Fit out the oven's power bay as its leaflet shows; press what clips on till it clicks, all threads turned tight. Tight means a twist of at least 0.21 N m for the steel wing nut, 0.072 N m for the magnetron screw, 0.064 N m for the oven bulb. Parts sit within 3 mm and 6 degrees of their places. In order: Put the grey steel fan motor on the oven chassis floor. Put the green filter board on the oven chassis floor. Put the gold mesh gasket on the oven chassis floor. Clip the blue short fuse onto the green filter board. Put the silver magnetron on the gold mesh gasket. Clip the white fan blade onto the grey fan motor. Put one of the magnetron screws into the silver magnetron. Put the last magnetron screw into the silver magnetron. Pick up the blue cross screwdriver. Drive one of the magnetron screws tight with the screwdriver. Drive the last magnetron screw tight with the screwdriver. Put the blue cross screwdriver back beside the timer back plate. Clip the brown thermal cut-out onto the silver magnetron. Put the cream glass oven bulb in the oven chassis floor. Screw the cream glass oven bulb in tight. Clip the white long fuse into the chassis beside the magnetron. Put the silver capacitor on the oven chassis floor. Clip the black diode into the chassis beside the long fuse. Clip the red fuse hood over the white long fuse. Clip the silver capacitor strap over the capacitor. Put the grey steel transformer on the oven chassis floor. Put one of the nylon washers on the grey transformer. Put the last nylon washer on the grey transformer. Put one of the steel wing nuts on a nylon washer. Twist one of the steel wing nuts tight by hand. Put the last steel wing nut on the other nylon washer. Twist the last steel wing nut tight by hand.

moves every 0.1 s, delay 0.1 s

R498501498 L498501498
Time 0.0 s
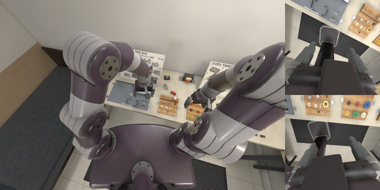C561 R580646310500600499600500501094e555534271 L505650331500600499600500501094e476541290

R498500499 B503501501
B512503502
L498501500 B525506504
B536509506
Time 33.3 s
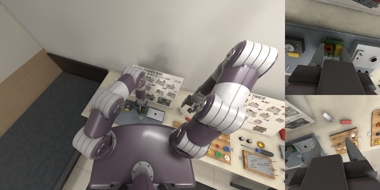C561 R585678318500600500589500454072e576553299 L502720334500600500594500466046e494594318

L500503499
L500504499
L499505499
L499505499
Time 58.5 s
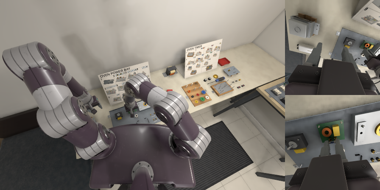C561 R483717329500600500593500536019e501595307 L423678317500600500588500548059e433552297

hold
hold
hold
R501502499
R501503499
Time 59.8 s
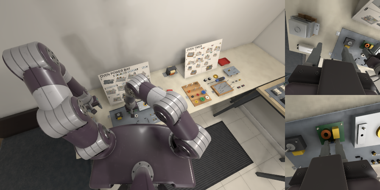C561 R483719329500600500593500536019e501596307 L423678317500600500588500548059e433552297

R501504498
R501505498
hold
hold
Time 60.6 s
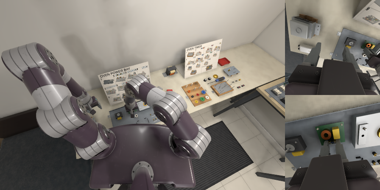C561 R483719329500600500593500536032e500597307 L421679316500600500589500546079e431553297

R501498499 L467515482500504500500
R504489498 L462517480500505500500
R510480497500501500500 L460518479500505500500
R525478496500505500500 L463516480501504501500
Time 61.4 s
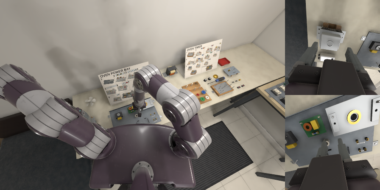C561 R501707327499600501597501522032e511584309 L394691303501600500593500536082e408565290

R553483494500513499500
R553483495500512499500
R554482495500512499500
R553482494500513499500e544486503 Le501504510
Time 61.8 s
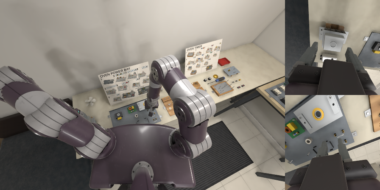C561 R523699325499600501600501504032e526574311 L392692302500600500594500535082e406566289

R553483493499513499500e545488496 Le500504510
R553483493499512500500
R553482492500512500500
R553483492500513500500
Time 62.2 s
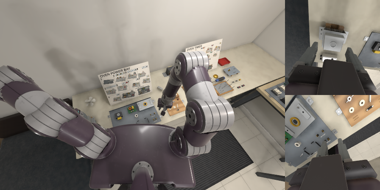C561 R546691323500600500599501486032e545566307 L392692302500600500594500535082e406566289

R553484491500513500500
R554483492500512500500
R553483492499512500500
R550485492499512499500
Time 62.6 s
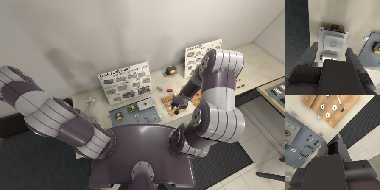C561 R567683320499600501595501468032e562559300 L391692302500600500594500535082e406566289

R546486493500511499500
R536489494500508499500
R526492496500505499500
R514497497499503499500 L500501498
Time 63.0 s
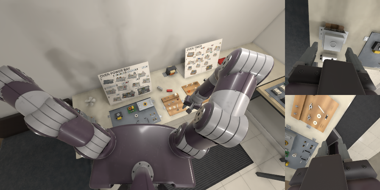C561 R584678318499600501589501455032e572555294 L391692302500600500594500535082e405566289

R505500498
R502500499500500500500
R501500499
hold
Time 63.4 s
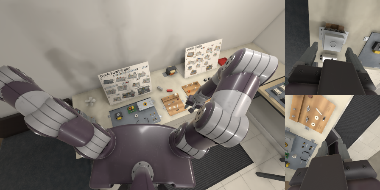C561 R586677318500600500588500453032e574554293 L391692302500600500594500535082e406566289

hold
hold
R501501498 L501508499
L502515499
L502518499
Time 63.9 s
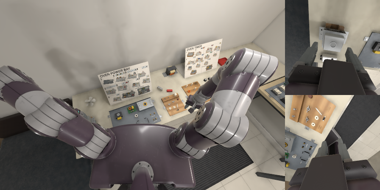C561 R586677318500600500588500453032e574554293 L391693302500600500594500535082e405567290

L502518499
L501517499
L501514498
L500510498
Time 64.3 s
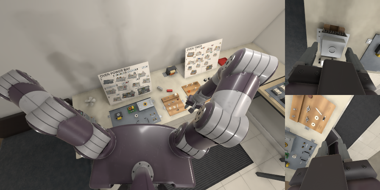C561 R586677318500600500588500453032e574554293 L392700303500600499594500535082e402574292

L501508498
L501505498
hold
hold
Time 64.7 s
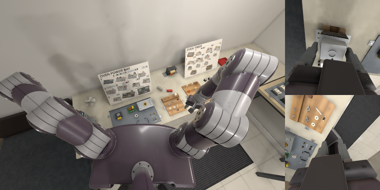C561 R586677318500600500588500453032e574554293 L392704303499600499594501535082e401577293

L501500498501500499460
L501500498501500499460
L501501498501500500460
L501501498501500500490
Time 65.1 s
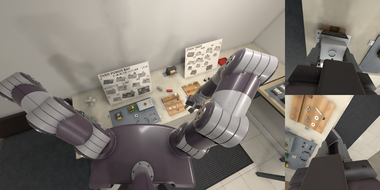C561 R586677318500600500588500453032e574554293 L392704302500600499594501535064e401577293

L501501498501500500490
L501501498501500500490
hold
hold
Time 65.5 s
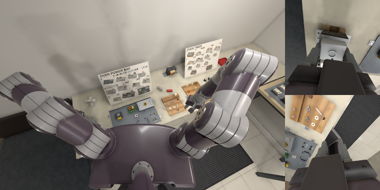C561 R586677318500600500588500453032e574554293 L392704303500600499594501535064e401577293

hold
hold
L501490498
L501479498
L500471499
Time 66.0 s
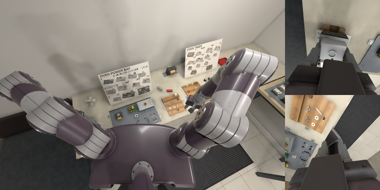C561 R586677317500600500588500453032e574554292 L393701302500600499594501535064e402576292

L503467500
L515468504
L530474509
L543483514
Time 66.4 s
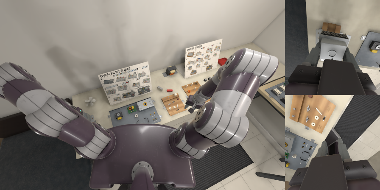C561 R586677318500600500588500453032e574554293 L397689304499600500594501535064e409564290

L551491517
L554496518
L554497517
L554497517
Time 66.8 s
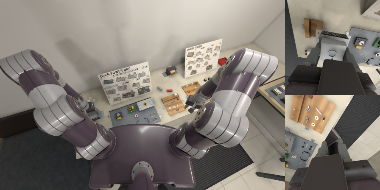C561 R586677317500600500588500453032e574554292 L418685312499600500594501535064e423559297

L554496517
L554496517
L554497517
L553497517
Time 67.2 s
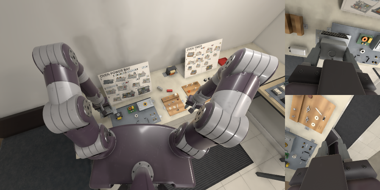C561 R586677317500600500588500453032e574554292 L440684319500600500594501535064e441557304

L554497517
L554497517
L554497517
L554496518
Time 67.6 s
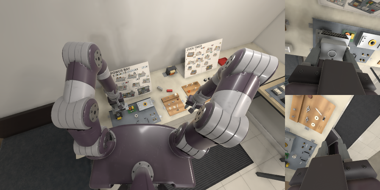C561 R586677317500600500588500453032e573554292 L463684327499600499594501535064e460558307

L554496518501499499500
L553497517
L553497517
L553497518
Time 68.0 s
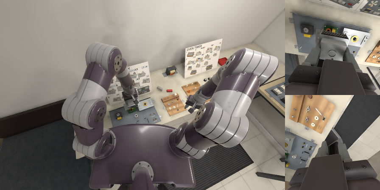C561 R586677317500600500588500453032e573554292 L486683335499600499593501536064e475559307

L552498518
L547504516
L539511513
L523516507
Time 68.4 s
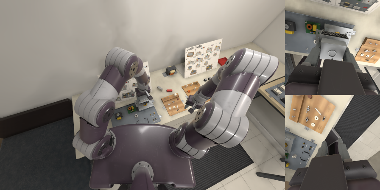C561 R586677317500600500588500453032e573554292 L506685343499600499593501536064e487565308

L508517501
L500510499
L499502499500500500500
hold
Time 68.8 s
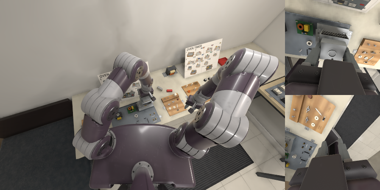C561 R586677317500600500588500453032e573554292 L510691344500600500593501536064e492572311

L499498498
hold
L499498498
hold
hold
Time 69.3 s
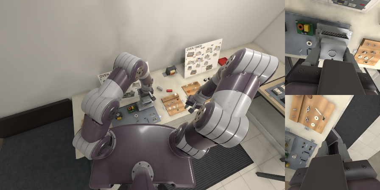C561 R586677317500600500588500453032e573554292 L510691344499600499593501536064e492572311

L498499498
L498501497
L498502497
L497503497
L497503497
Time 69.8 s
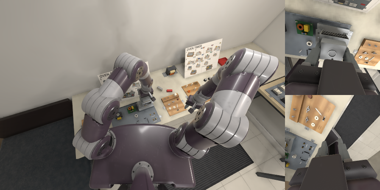C561 R586677317500600500588500453032e573554292 L510692344499600499593501536064e492573311

L497503497
L498503497
L499503498
L499503498
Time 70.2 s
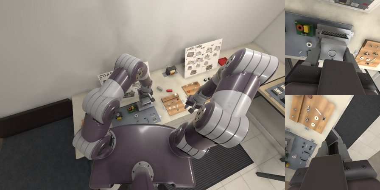C561 R586677317500600500588500453032e573554292 L509695343499600499593501536064e492574312

L499502498
L499503498
L499503498
L499503498
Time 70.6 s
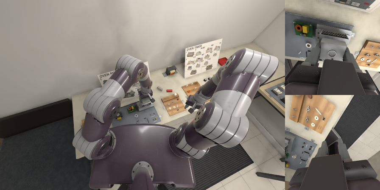C561 R586677317500600500588500453032e573554292 L509697343499600499593501536064e492576313

L499503499
L499503498
L499503498
L499503498
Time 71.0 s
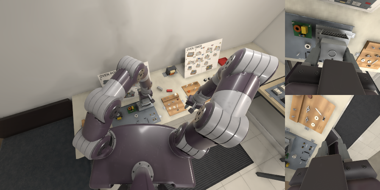C561 R586677317500600500588500453032e573554292 L509699344499600499593501536064e493578313

L499503498
L499502498
hold
L499498498
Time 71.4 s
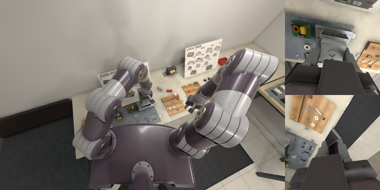C561 R586677317500600500588500453032e573554292 L509701344499600499593501536064e493579314

hold
hold
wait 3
L499500498500500500512
hold
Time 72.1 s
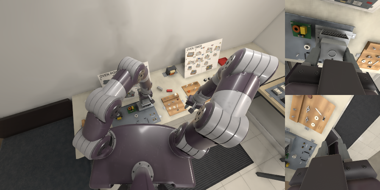C561 R586677317500600500588500453032e573554292 L509701343499600499593501536064e493579314

hold
hold
hold
hold
L498497498
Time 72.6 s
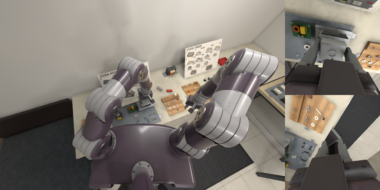C561 R586677317500600500588500453032e573554292 L510701344499600499593501536076e493579314

L498488498
L498478498
L497471497
L491472495500499500500
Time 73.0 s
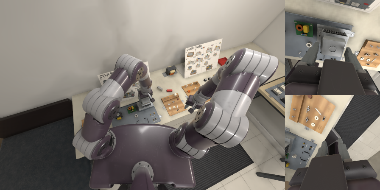C561 R586677317500600500588500453032e573554292 L509694344500600499593501536076e492575312

L473484488500494500500
L457496483500490500500
L449505481500489500500
L446510482500489501465
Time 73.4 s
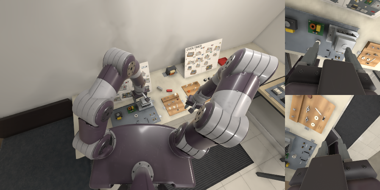C561 R586677317500600500588500453032e573554293 L496688339500600500589500545076e485566310

L445512485500489501500
L445513488500488501500
L444512491500488501500
L443512494500489501500
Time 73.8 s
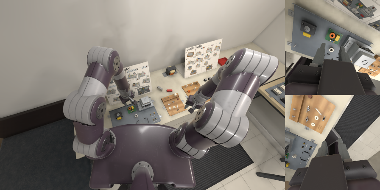C561 R586677317500600500588500453032e573554293 L473692334500600500580500560041e471566313

L443512497500489500500
L443512500500488500500
L443511504500488501500
L444511506500489501500
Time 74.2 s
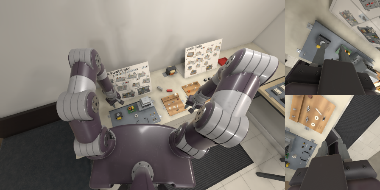C561 R586677317500600500588500453032e574554292 L450697334500600499569500572041e453570316

L444510508501489501500
L445509510501488501500
L445509513500488501500
L446509514500489500500
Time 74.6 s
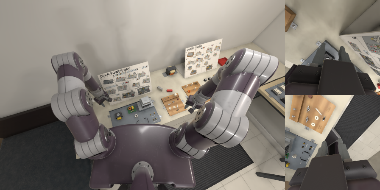C561 R586677317500600500588500453032e574554292 L427701339500600500555500583041e435575317

L446509516501489501500
L446509518501488501500
L447509519500488501500
L449509518500488501500
